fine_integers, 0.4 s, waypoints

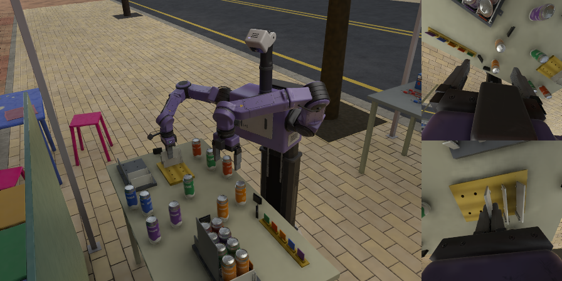R 391 -372 108, 0 0 -100, -35 -94 0, 7. L 502 140 332, 0 0 -100, 0 -100 0, 94. Base. Camera 1323 878 1057, -62 -62 -49, -68 73 -6
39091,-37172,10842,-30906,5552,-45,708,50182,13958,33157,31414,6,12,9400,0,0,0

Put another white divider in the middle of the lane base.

51061,-46947,12253,-30931,5547,5,10,50276,13943,33116,31415,-1,-2,9400,-1,0,1
